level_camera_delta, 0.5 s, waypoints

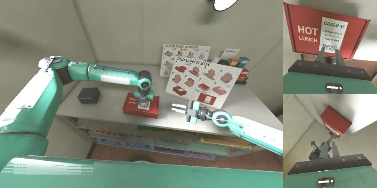R 190 452 312, -82 29 49, -11 76 -64, 14. L 16 505 368, 0 100 0, 98 0 -18, 35. Base. Head 3 47. Camera 600, 0 74 68, 100 0 0

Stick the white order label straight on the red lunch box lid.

R500500500 L499518495500500500500
